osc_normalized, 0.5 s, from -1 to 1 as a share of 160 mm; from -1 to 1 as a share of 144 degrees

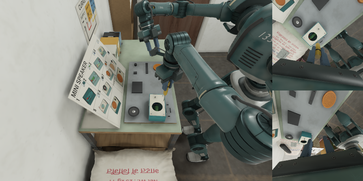R 457 -133 1021, -31 39 -87, -77 -64 -1, 37. L 416 104 1023, 1 0 -100, -82 -57 0, 16. Base. Camera 517 496 1489, 5 -62 -78, -100 -4 -3

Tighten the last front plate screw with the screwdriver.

[0.000, 0.000, 0.000, 0.000, 0.000, 0.000, 0.34, -0.009, -0.140, 0.001, -0.003, 0.003, 0.373, 1.00, 0.000, 0.000, 0.000]
